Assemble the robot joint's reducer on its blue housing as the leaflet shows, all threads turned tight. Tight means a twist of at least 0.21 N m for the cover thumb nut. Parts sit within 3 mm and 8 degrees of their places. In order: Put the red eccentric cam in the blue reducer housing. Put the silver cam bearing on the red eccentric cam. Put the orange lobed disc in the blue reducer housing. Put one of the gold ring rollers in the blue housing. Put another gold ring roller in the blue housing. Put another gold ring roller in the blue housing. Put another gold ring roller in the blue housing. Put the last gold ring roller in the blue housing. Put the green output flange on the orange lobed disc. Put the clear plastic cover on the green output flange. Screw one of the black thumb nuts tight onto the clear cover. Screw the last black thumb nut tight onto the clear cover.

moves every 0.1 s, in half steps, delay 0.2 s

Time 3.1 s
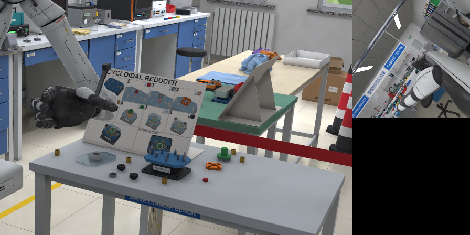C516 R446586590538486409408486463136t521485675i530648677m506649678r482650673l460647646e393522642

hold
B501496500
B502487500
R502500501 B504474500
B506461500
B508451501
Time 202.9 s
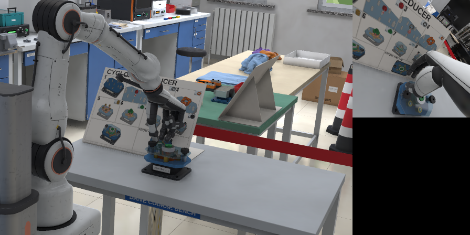C516 R496649731500600499562501578026t520546675i534593678m509593678r486557594l470556585e426542625

R508502486t499492502
R505502483t499491502
R504502480
R500502479t499489502
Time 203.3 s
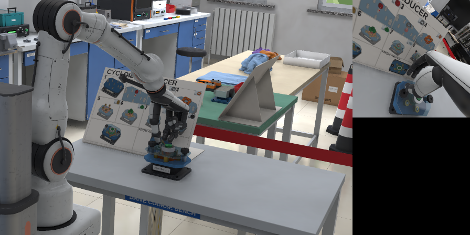C516 R498649730500600500562501578028t521544675i534593678m509593678r486557594l470556585e426542625

R493502479t499489502
R491502481t500488502
R486502484t502488502
R484502485t504490502
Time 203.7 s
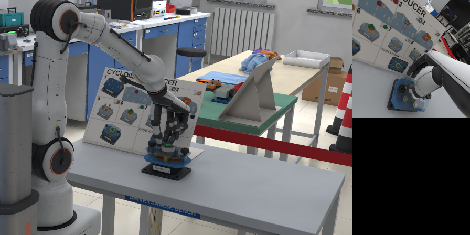C516 R499648726500600500562500578029t518542676i534593678m509593678r486557594l470556585e425542623

R482502489t506493501
R481500493t507496501
R480500496t508499501
R482500499t508502500
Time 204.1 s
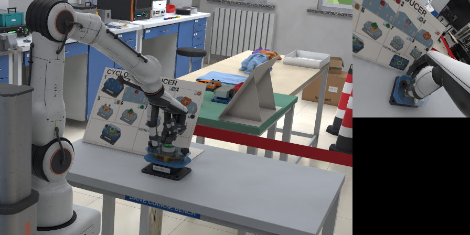C516 R497649723500600500562500578038t516534677i534593678m509593678r486557594l470556585e423541620

R482502503t508504500
R483502508t508506499
R485500510t509508499
R486500513t509510499
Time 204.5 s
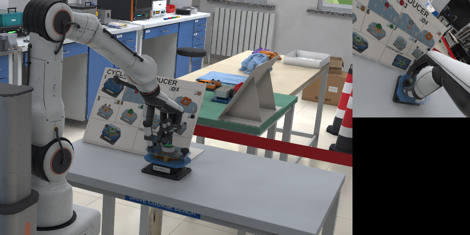C516 R494649723500600499562501578040t519531678i534593678m509593678r486557594l470556585e421541618

R491500516t506512499
R497500518t502512498
R501500519t500513498
R503500518t498513498
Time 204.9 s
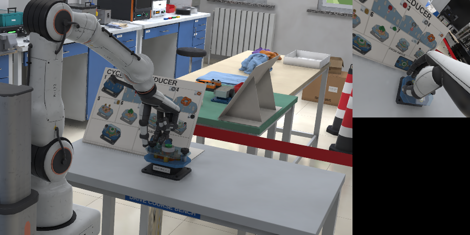C516 R490649725499600499562501578038t527534678i534593678m509593678r486557594l470556585e421541619

R506500516t496511498
R511500513t494508498
R512500510t493503499m500501501
R514500508t493500500
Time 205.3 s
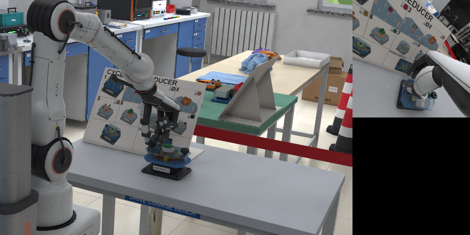C516 R491649729500600499562501578025t528546676i534593678m509592677r486557594l470556585e423542621

R515500504t493497500
R516500502t494495501
R515498498t495493501
R514500494t496493501
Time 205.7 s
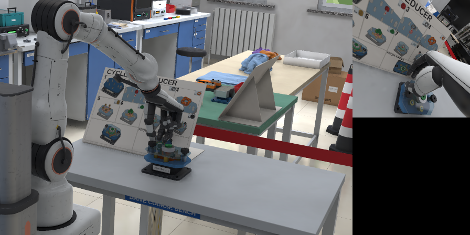C516 R494649731499600499562501578024t522548675i534593678m509594678r486557594l470556585e425542624

R513500491t497492501
R512500489t498492501
R508500486t498492501
R505502483t499491501
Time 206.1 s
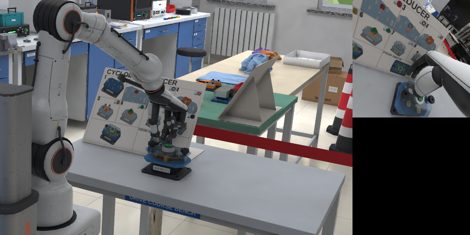C516 R497649731499600500562501578027t520545676i534593678m509594678r486557594l470556585e426542625

R501502482t499491502
R500502479t500490502
R495502480t500489502
R491502481t501488502
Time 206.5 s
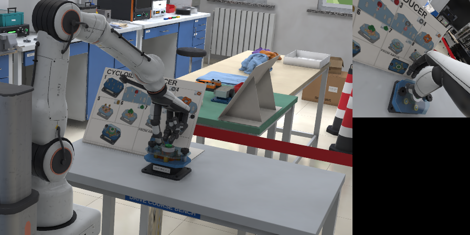C516 R499649728500600500562500578028t519544675i534593678m509594678r486557594l470556585e426542624

R487504482t502487502
R482504482t503487502
R479504486t504487502
R477504487t505485503
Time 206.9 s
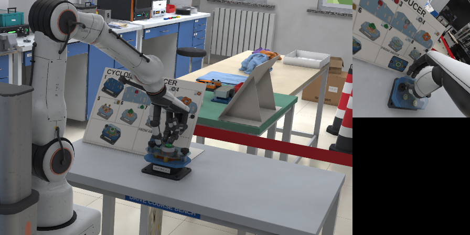C516 R499648725500600500562500578029t518543676i534593678m509593678r486557594l470556585e424542622

R476504491t508485503
R478502498t509494502
R480502503t508499501
R484502506t506503500
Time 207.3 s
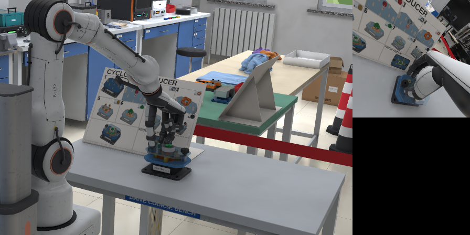C516 R495649723500600500562500578041t518531678i534593678m509593678r486557594l470556585e422541619

Rt504506499
Rt503508499
Rt502510499
Rt501511498
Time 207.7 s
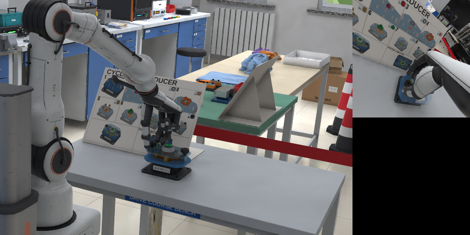C516 R492649723500600499562501578042t524530678i534593678m509593678r486557594l470556585e421541618

R498502501t500513498m500500499
R496502507t500514498
R495502511t500515498
R496502515t502516497
R496502520t503518497
